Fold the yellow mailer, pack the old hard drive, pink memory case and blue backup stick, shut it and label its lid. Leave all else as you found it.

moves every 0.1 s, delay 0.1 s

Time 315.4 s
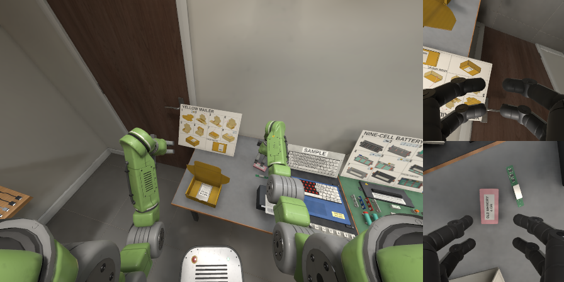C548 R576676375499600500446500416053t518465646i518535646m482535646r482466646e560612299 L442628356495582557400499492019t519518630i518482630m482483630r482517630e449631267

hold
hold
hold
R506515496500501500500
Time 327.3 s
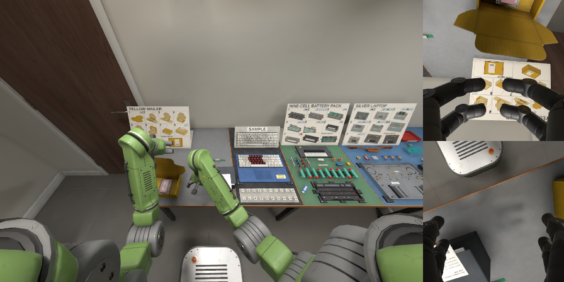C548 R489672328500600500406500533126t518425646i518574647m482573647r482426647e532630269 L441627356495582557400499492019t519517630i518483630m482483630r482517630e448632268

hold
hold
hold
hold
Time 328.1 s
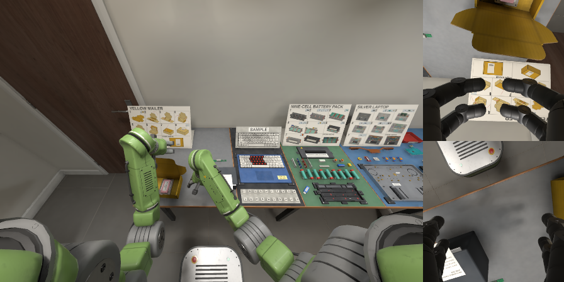C548 R490672328500600500406500533126t518425646i518574647m482573647r482426647e534630267 L442628356495582557400500492019t519517630i518483630m482483630r482517630e450632267

R552477501500509500500t500513500i500489500m500489500r500511500
R555483501500509500500t500511500i500490499m500490499r500511499
R555491502500509500500t500508500i500490499m500490499r500510499
R555497503500510499500t500505500i500489500m500490500r500511500
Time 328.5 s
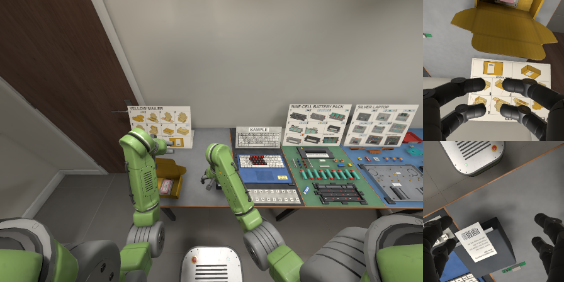C548 R509663329499600500410499544108t518438647i518563647m482562647r482438647e541627263 L442628356495582557400500492019t519517630i518483630m482483630r482517630e449632267

R555500503499510498500t500504500i500488500m500488500r500512500
R555500503499509499500t500505500i500488500m500488500r500513500
R556500503500509499500t500507500i500488496m500489497r500512495
R557500502500509499500t500508500i500488491m500488491r500512490
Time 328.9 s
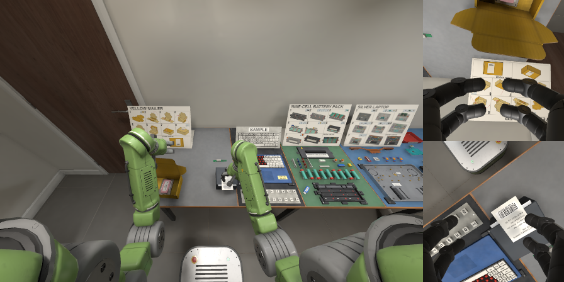C548 R533663330499600500417499556088t518445647i518549647m482549647r482452647e547626259 L442628356495582557400500492019t519517630i518483630m482483630r482517630e449632267

R557499502500509499500t500509500i500494494r500506494
R556500502500510499500t500509496i500496493m500496493r500504493
R555500502500510499500t500509492i500497494m500497494r500503495
R556500503500509499500t500508491
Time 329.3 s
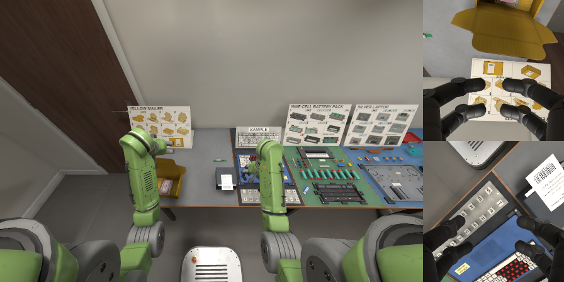C548 R556663332499600500426499567065t518456646i518537639m482537638r482463638e551626259 L442628356495582557400500492019t519517630i518483630m482483630r482517630e449632267

R556499503500509498500t500505493
R556499502500509498500t500503494
R556499502500509499500t500502500i500496499m500497499r500503499
R556500502501510499500t500504502i500491498m500491498r500508498
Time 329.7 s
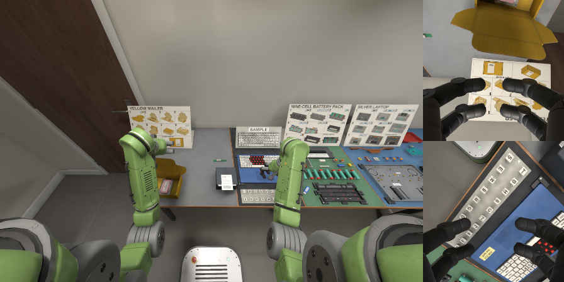C548 R580663333499600499435500576053t518465636i518534634m482534634r482466634e556625264 L442628356495582557400500492019t519517630i518483630m482483630r482517630e449632267

R555499503501510499500t500500499i500501500m500501500r500499500
R555499503500509499500m500503501
R555501502500509499500i500505501
R555505502500510499500t500500499
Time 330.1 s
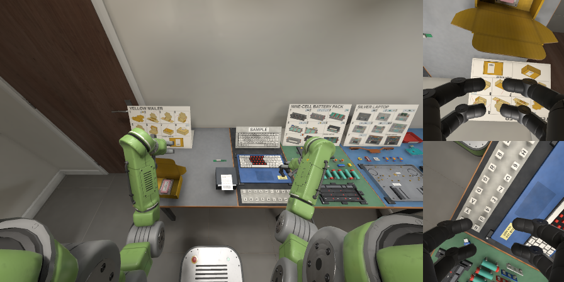C548 R603663335499600500446500584050t518466635i518532633m482532633r482468633e566623272 L442628356495582557400500492019t519517630i518483630m482483630r482517630e449632267

R551515502501510499500
R547525502501510498500
R542533502501510498500
R536534501501509499500
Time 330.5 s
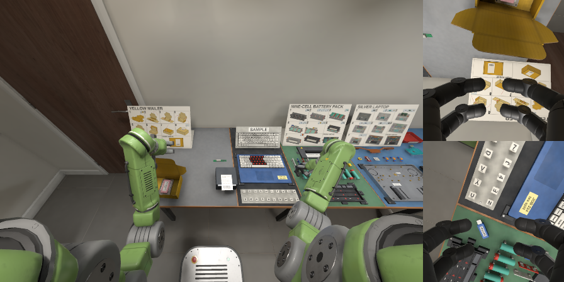C548 R625670336499600499459500591052t518466634i518534634m482534634r482466634e578623278 L442628356495582557400500492019t519517630i518483630m482483630r482517630e449632267

R521523500
hold
hold
hold
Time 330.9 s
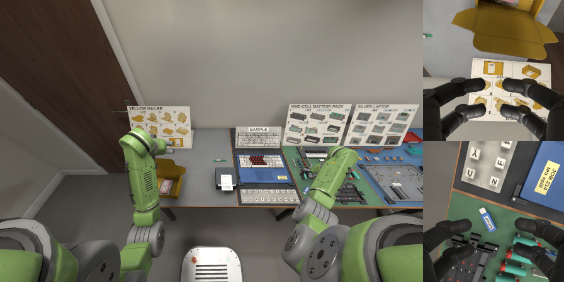C548 R635680336499600499466500594052t518466634i518534634m482534634r482466634e583624280 L442628356495582557400499492019t519517630i518483630m482483630r482517630e448632267

hold
hold
Re498484498
R499499498
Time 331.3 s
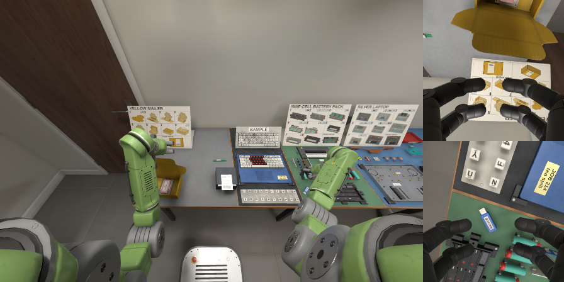C548 R635679337500600500466500594052t518466634i518534634m482534634r482466634e583624280 L442628356495582557400500492019t519517630i518483630m482483630r482517630e449632267

R499499498
hold
hold
R499505497500495499500t500506497i500495497m500495497r500505497
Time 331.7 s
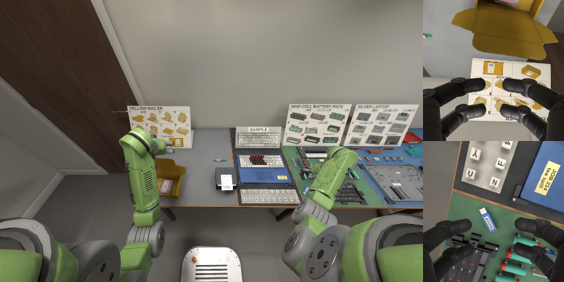C548 R635679336500600500466500594052t518466634i518534634m482534634r482466634e583624280 L442628356495582557400500492019t519517630i518483630m482483630r482517630e449632267

R499512495500488499500t500511497i500489497m500489497r500511497
R499516493500485500500t500501499i500498500m500498500r500502500
R500515493500486500500t500503497i500494496m500494496r500507496
R500515493500486500500t500504499i500495499m500495499r500505499
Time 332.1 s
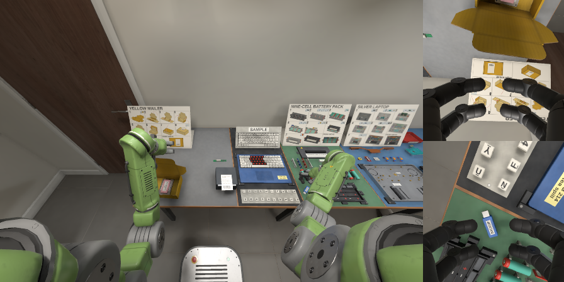C548 R635686334500600500449500586040t518472631i518528631m482527631r482472631e582626278 L442628356495582557400500492019t519517630i518483630m482483630r482517630e449632267

R499515494501485500500t500509498i500493497m500493497r500507497
R499515494501485500500t500510498i500490497m500490497r500510497
R499513494500487500500t500511496i500487494m500486494r500513494
R499508495500492500500i500489495m500489495
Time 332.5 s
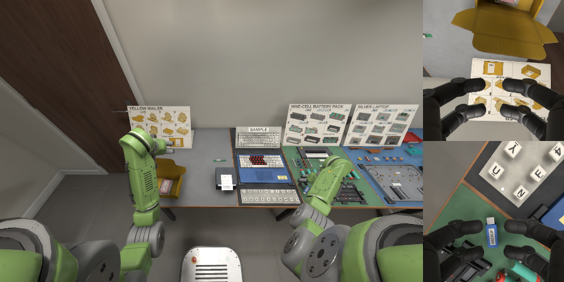C548 R635692332500600500433500575020t518482628i518518628m482518628r482482628e581627277 L442628356495582557400500492019t519517630i518483630m482483630r482517630e449632267

Rt500493503i500506504m500507504r500493504
hold
Ri500510505
hold
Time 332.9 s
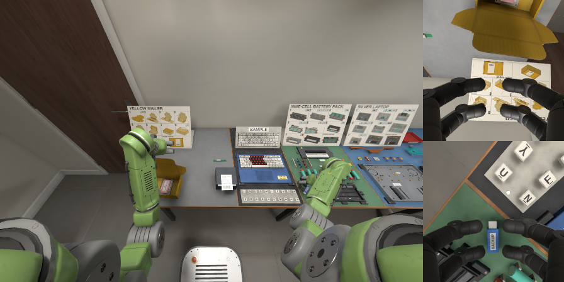C548 R635693331500600500430500571025t518479630i518520630m482520630r482480630e581628277 L442628356495582557400500492019t519517630i518483630m482483630r482517630e449632267

hold
R499509499
R499518499
R499517500
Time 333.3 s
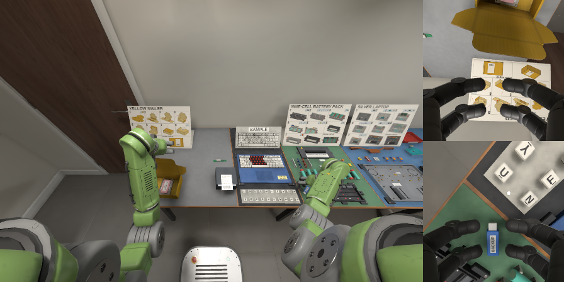C548 R635696331499600500430500571029t518477631i518522631m482522631r482477631e581628277 L442628356495582557400500492019t519517630i518483630m482483630r482517630e449632267

R500511500
R499506499
hold
hold
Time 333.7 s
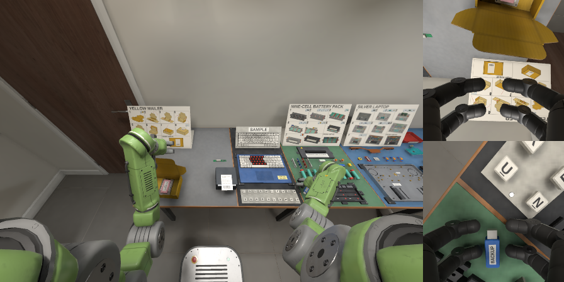C548 R635700332500600500430500571029t518477631i518522631m482522631r482478631e582629277 L442628356495582557400500492019t519517630i518483630m482483630r482517630e449632267

hold
R500500498
R500501498t500504500i500497500m500497500r500503500
Rt500506500i500495500m500495500r500505500
hold
Rt500503500i500495500m500495500r500505500
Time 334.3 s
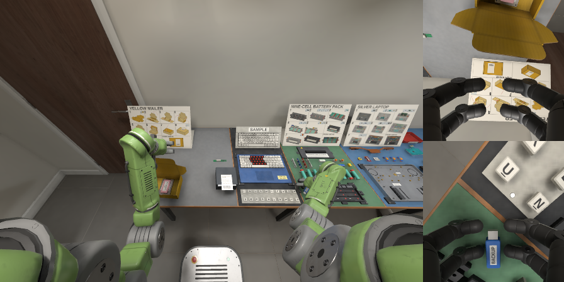C548 R636701332500600500430500571021t518482630i518519630m482519630r482481630e582629277 L442628356495582557400500492019t519517630i518483630m482483630r482517630e449632267

Rt500502500i500495500m500495500r500505500
Ri500495500m500495500r500505500
Rt500503500i500495500m500501500r500499500
Rt500503500i500495500m500501500r500499500
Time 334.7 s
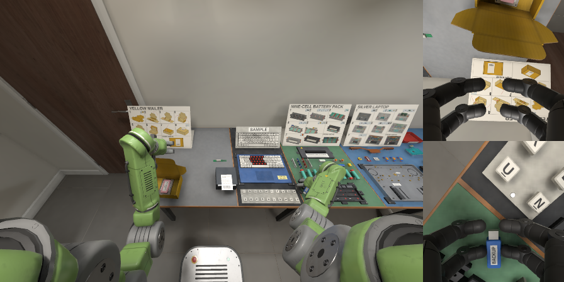C548 R636701332500600500430500571013t518484630i518514630m482516631r482484631e582629277 L442628356495582557400500492019t519517630i518483630m482483630r482517630e449632267

Rt500504500
Rt500503500
Rt500503500
Rt500499499i500498499m500497499r500503499
Rt500501498i500495497m500494497r500506497
Ri500495497
